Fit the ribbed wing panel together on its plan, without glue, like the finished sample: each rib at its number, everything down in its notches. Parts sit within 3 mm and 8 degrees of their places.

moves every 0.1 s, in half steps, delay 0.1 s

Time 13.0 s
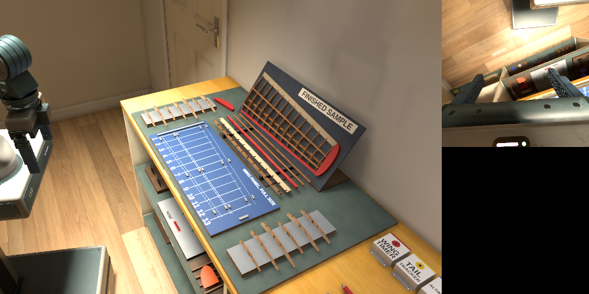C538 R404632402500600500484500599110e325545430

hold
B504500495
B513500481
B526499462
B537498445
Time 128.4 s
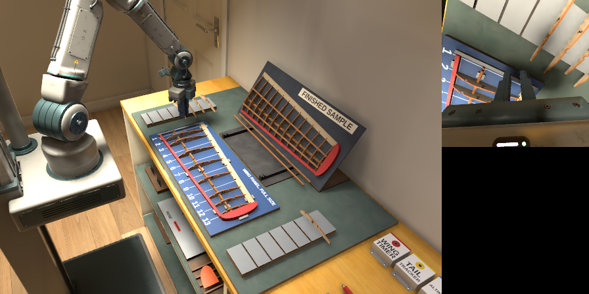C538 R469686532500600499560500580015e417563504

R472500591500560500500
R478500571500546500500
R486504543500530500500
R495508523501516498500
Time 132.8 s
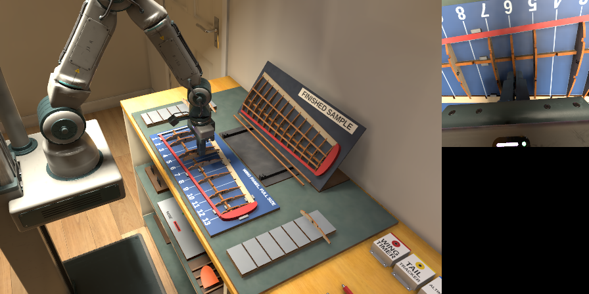C538 R490690476500600500455500589002e441558471

hold
R500504500
R500510500
R500512500
R498510499
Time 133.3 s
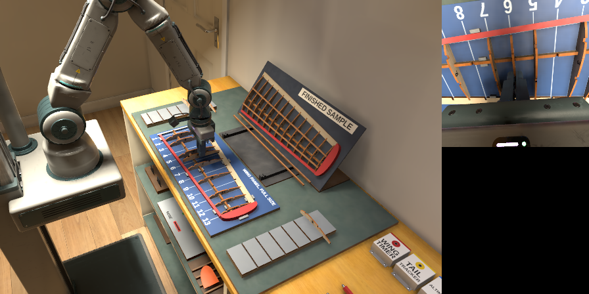C538 R490692476500600500455500589002e443559471

R498508499
R497506501500498500500
R497504501
R496504502499494502500
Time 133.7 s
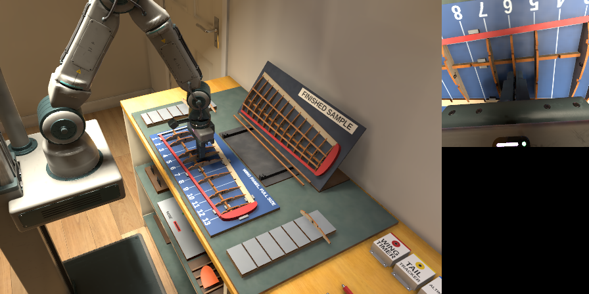C538 R489693476501600500454500589002e443559471

hold
R496508502
R500508500501502503500
hold
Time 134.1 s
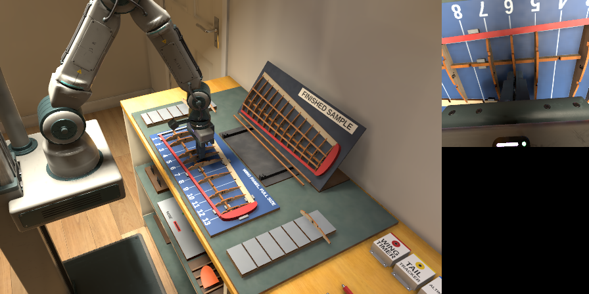C538 R489694476500600500453500588002e444560471

hold
R500502500500500500513
hold
hold
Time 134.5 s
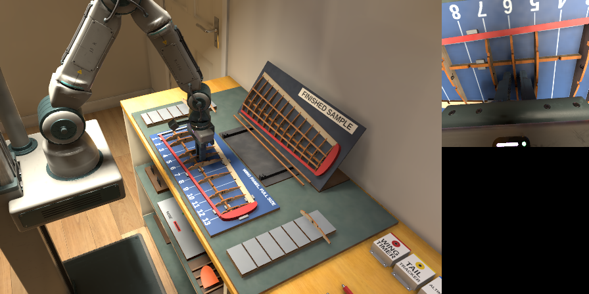C538 R489694476500600500454500589015e444560471

hold
R500494500
R500480500
R498468503500502500500
R496462517500508500500
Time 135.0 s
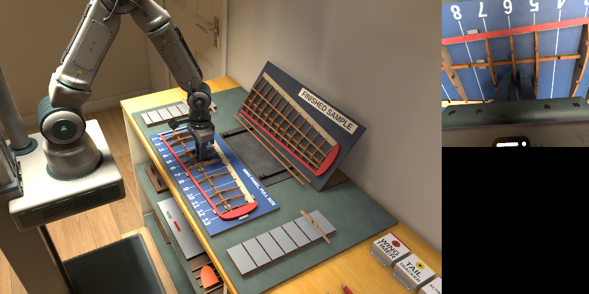C538 R489692476500600500454500589015e441558471

R492466538500520500500
R488480571500540500500
R483494601500556500500
R478500624500566500500
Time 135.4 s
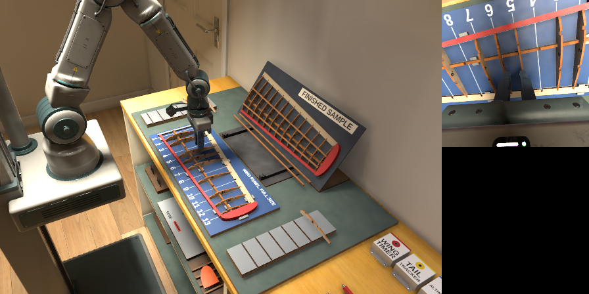C538 R487686486500600500473500596015e435557478

R477500632500572500500
R476500637500576500500e460522588
R474500636500576500500e457528589
R474500636501576498500e455530585
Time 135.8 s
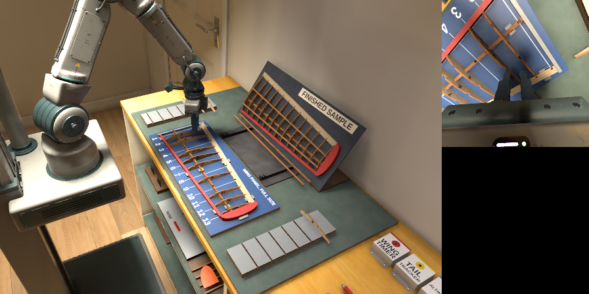C538 R481686514500600499525501597015e427561496

R476500634501576498500
R477500632501574498500
R476500625500568500500
R481500604500558500500
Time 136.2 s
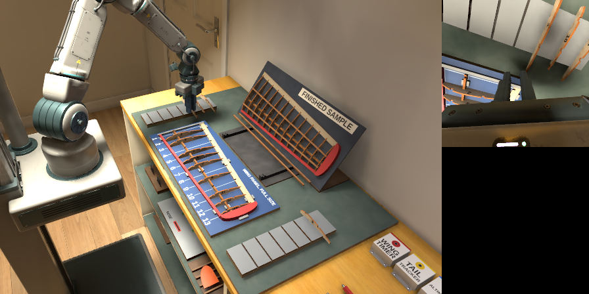C538 R476686542501600499571500570015e417569512

R486502577503544499500
R491504547503526499500
R495508523500514500500
R500514507500506500500
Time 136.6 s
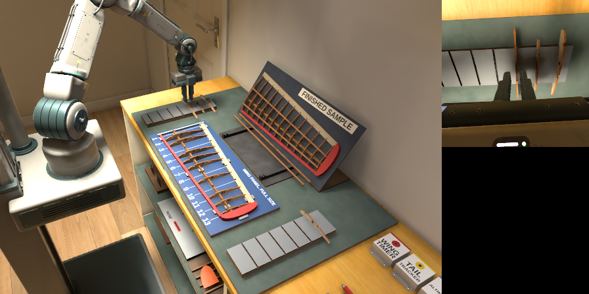C538 R473687556500600499588500548015e414575519

R501514503
R501508498
hold
hold
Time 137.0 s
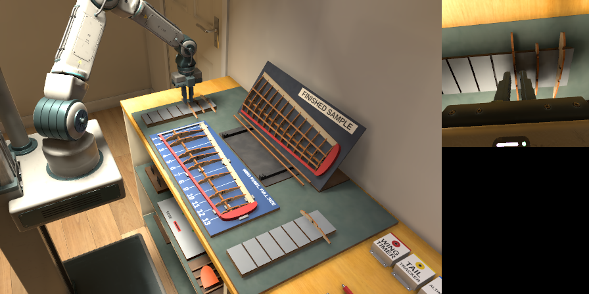C538 R473689557500600499588500547015e414576519

hold
R499512502
R497522505
R498524503
R499516502
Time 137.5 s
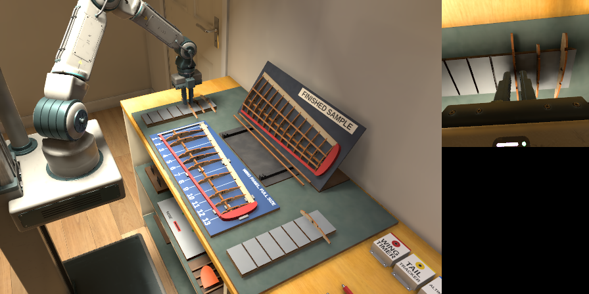C538 R472692557500600499588500547015e415578521

R500510500
R500504500500500500485
R500502500
hold
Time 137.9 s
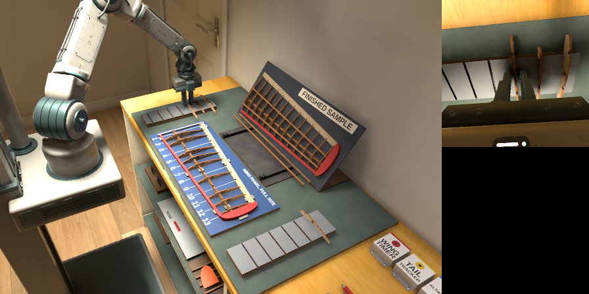C538 R472694557500600499588500547015e415578521

R500500500
hold
hold
hold
hold
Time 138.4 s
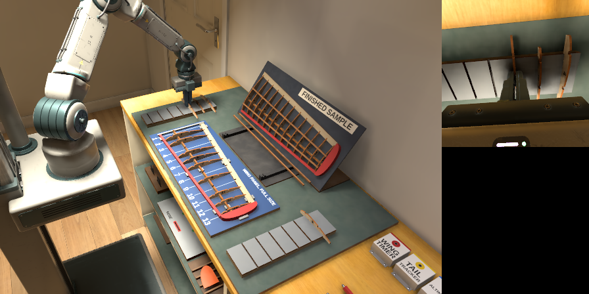C538 R472694558500600499588500547002e415578521

R500498500
R500486500
R501470498500498500500
R498454492500492500500
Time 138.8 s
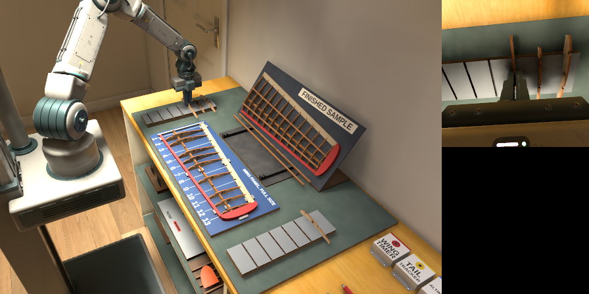C538 R472692558500600499588500547002e415577520

R497450482500482500500
R495464463500464500500
R495484449500448500500
R492496438500438500500
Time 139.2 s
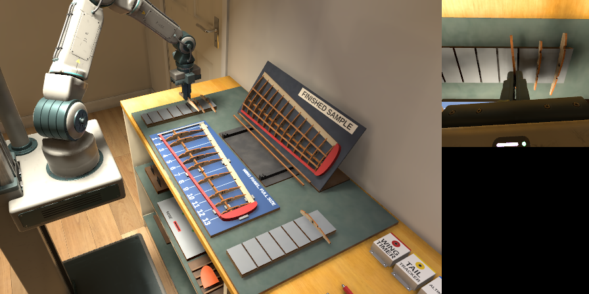C538 R472684552501600499578500563002e415569513

R490500434499432502500
R489500431499428502500
R491500430500426500500
R491500430500426500500
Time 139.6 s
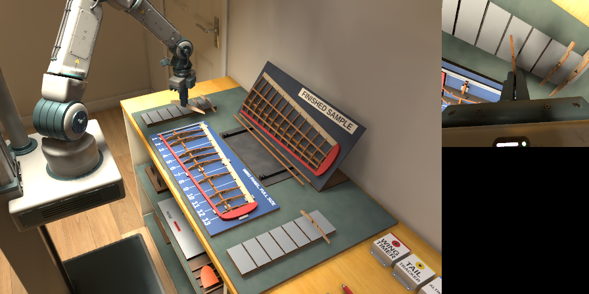C538 R470684538500600500538500593002e419562502

R489500429499428502500
R489500431499428502500
R490500434499430502500
R492502442500440500500
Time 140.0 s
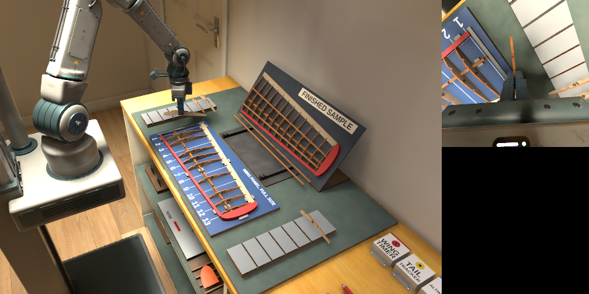C538 R468684524500600500486500599002e422556490

R493506452500452500500
R494518468497468501500
R497530482497482501500
R500530493500492500500
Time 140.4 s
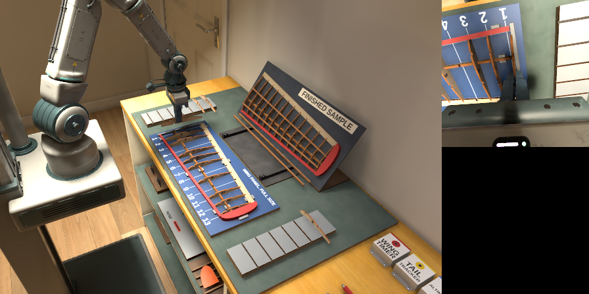C538 R467686515500600499456500590002e425556487

R501520498
hold
R500502500
hold
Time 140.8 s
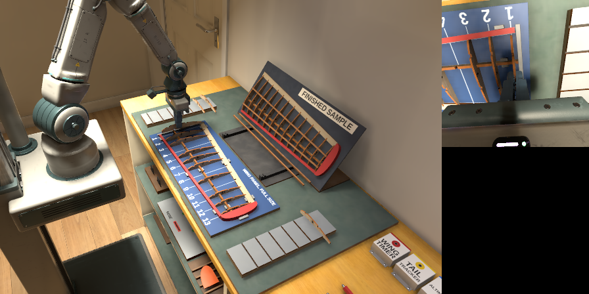C538 R467690515500600500454500589002e427557488

hold
R500502500
R500508500
R498510499500502500500
R498512499
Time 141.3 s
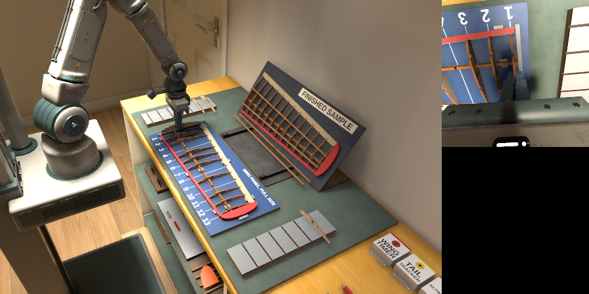C538 R467691515500600500454500589002e427558489

R498510499
R498508499
R497504501500498500500
R497504501500496500500
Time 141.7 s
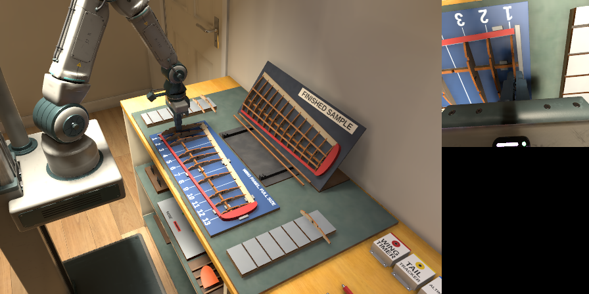C538 R466693514500600500455500589002e428558490

R497504501499494502500
R497504501
R499506502499500502500
R500506500
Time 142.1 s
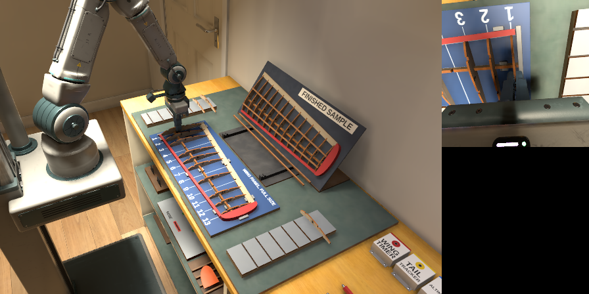C538 R466693514500600500453500588002e428559490

R500504500
hold
hold
R500502500500500500513
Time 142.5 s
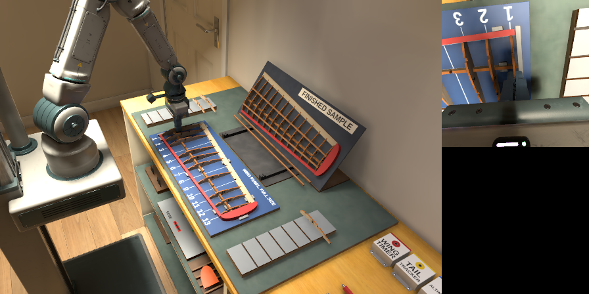C538 R466694514500600500453500588002e429559490

hold
hold
hold
R500492500
R500478500e483490494
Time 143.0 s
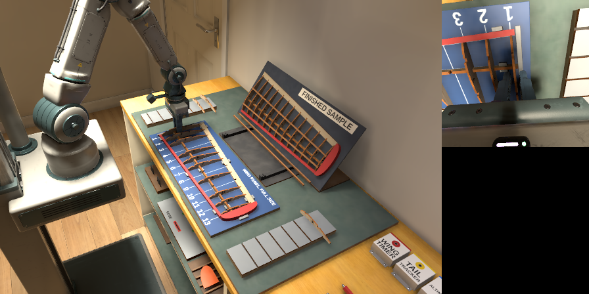C538 R466694514500600500453500588015e428559490

R501466503500504500500e475486491
R504462512500512500500
R510470525500526500500
R517484544500544500500
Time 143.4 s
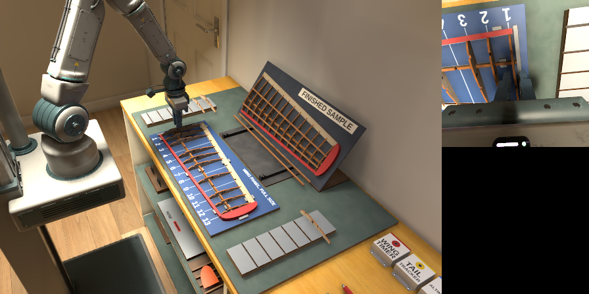C538 R467687516500600500459500591015e424556489

R523496560500558500500
R526500571500568500500
R528500575500572500500
R528500575501574498500
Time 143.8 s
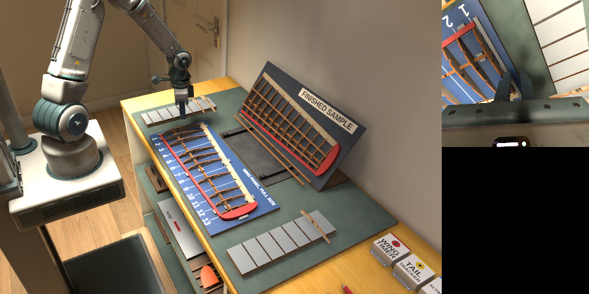C538 R471686529500600499501501600015e422562500

R530500576501574498500
R528500578502574501500
R527500577502574501500
R528500575501574498500
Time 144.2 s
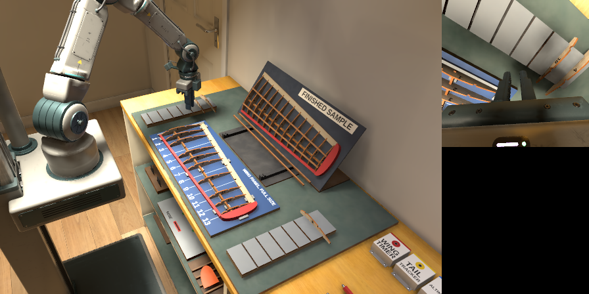C538 R477686545500600499553501585015e421570512

R526500567501566498500
R520500553500554500500
R516502539500540500500
R508506524500524500500
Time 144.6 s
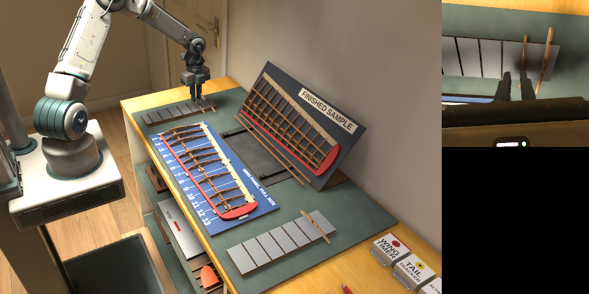C538 R482686558500600499584501554015e420579520

R505512510501512498500
R503514502
R500512500
hold
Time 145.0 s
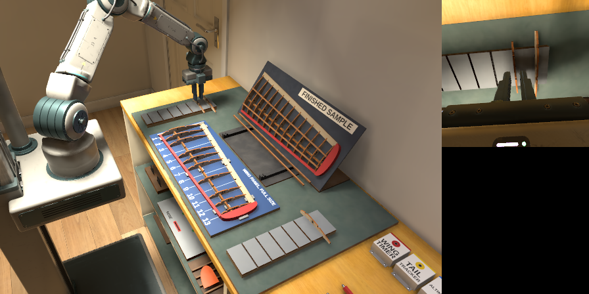C538 R483689561500600499588500547015e420581522

hold
hold
R505512489
R509526482e508512505
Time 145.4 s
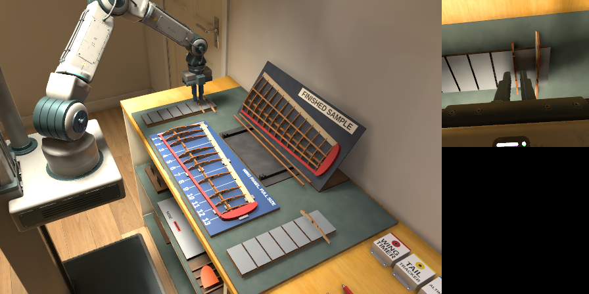C538 R482689561501600499588500547015e421581522

R508528484
R503518495
R500510500
R500504500500500500485
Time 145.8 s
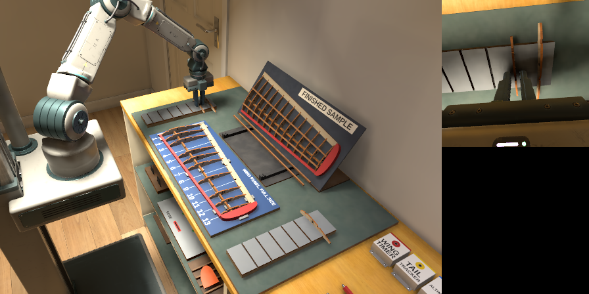C538 R484694558501600499588500547015e422583523

hold
hold
R500500500
R500498500
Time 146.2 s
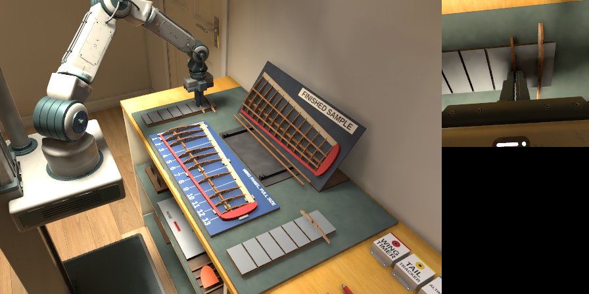C538 R484694558501600499588500547003e422583523

R500486500
R499470497500498500500
R504454483500492500500
R507450464499486502500
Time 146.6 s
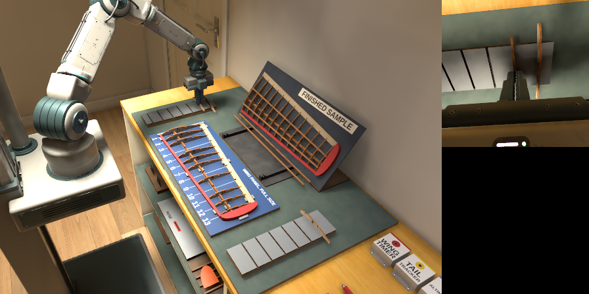C538 R484690558501600499588500548003e421580521

R514466430499474502500
R519486400500462500500
R524496378500454500500
R524498366500450500500
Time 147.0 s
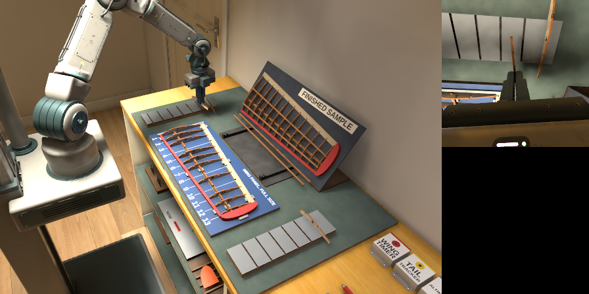C538 R487684542501600499575500566003e425571510

R525500361499446502500
R525500361500446500500
R528500361500446500500
R525500361500446500500
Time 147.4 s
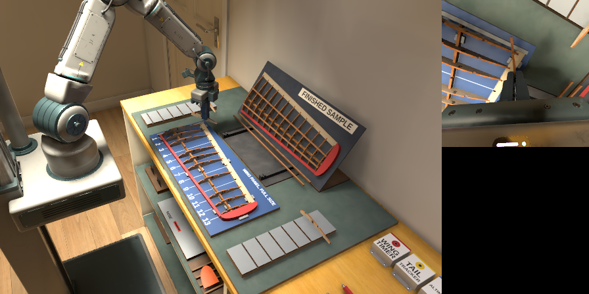C538 R493684513501600500545499589003e433563494

R525500361499446502500
R525500361497446501500
R527500363498446499500e532490432
R527500363500446500500
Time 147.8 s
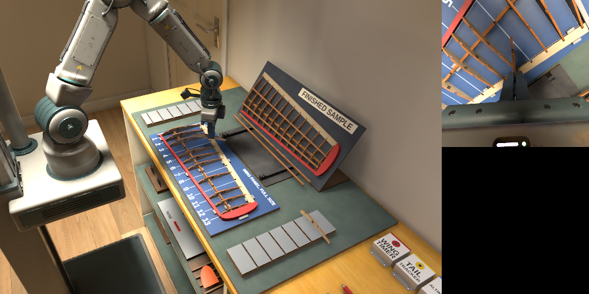C538 R499684484500600500507500600003e441560478

R526498364499448502500
R524500366499448502500
R521502385500454500500
R517506407500464500500
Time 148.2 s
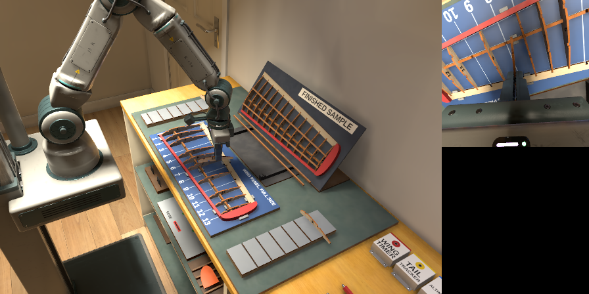C538 R505684456499600501470499595003e448560463

R511518438498476499500
R507528464498486499500
R503528485
R500520496500498500500
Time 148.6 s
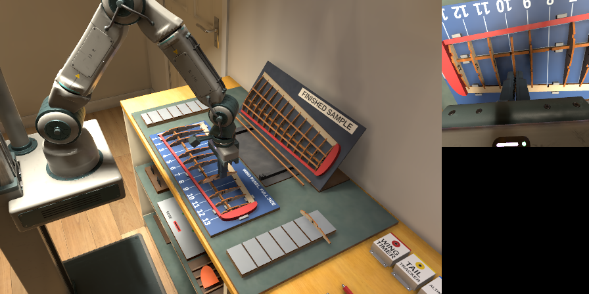C538 R507688445499600500455500589003e452563457

R500510500
hold
hold
hold
